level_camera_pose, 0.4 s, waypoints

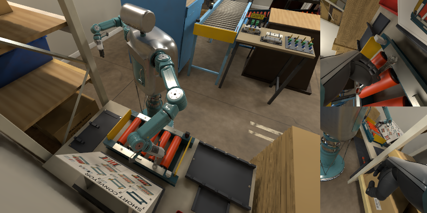R -494 745 1224, 0 100 0, 24 0 -97, 9, tips 17 30 106, 18 64 107, 7 44 75. L -7 832 360, -1 95 32, -97 -9 22, 9, tips 15 -34 124, 20 -58 125, 5 -58 125. Base. Camera 941, 1 76 65, 100 -1 0
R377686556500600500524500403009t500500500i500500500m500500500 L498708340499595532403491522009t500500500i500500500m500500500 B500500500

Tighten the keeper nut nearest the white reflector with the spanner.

L499708340501595532404491528000t501489497i500507497m500502499
